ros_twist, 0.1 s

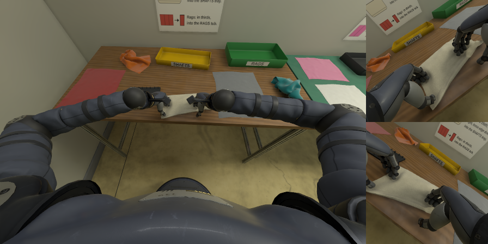R 498 -46 866, 1 20 -98, 99 16 4, 47, tips 15 16 125, 21 77 125, 4 78 125, -13 78 121, -28 80 109. L 493 110 866, 1 -19 -98, -99 15 -4, 45, tips 16 -19 124, 21 -79 126, 4 -78 125, -13 -82 122, -28 -81 110. Base. Head 3 58. Camera 118 3 1353, 53 3 -85, 5 -100 0

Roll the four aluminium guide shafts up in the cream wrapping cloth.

right_twist: {linear: {x: 0.000, y: 0.000, z: 0.000}, angular: {x: 0.00, y: 0.00, z: 0.00}}
right_gripper: {position: 0.045}
right_thumb: {thumb_x: 0.000, thumb_y: 0.000, thumb_z: 0.000}
right_index: {index_x: 0.000, index_y: 0.000, index_z: 0.000}
right_middle: {middle_x: 0.000, middle_y: 0.000, middle_z: 0.000}
right_ring: {ring_x: 0.000, ring_y: 0.000, ring_z: 0.000}
right_little: {little_x: 0.000, little_y: 0.000, little_z: 0.000}
left_twist: {linear: {x: 0.000, y: 0.000, z: 0.000}, angular: {x: 0.00, y: 0.00, z: 0.00}}
left_gripper: {position: 0.054}
left_thumb: {thumb_x: 0.000, thumb_y: 0.011, thumb_z: 0.001}
left_index: {index_x: 0.000, index_y: 0.000, index_z: 0.000}
left_middle: {middle_x: 0.000, middle_y: 0.000, middle_z: 0.000}
left_ring: {ring_x: -0.002, ring_y: 0.015, ring_z: -0.003}
left_little: {little_x: 0.000, little_y: 0.000, little_z: 0.000}
cmd_vel: {linear: {x: 0.000, y: 0.000}, angular: {z: 0.00}}
head: {pan: 0.00, tilt: 0.00}
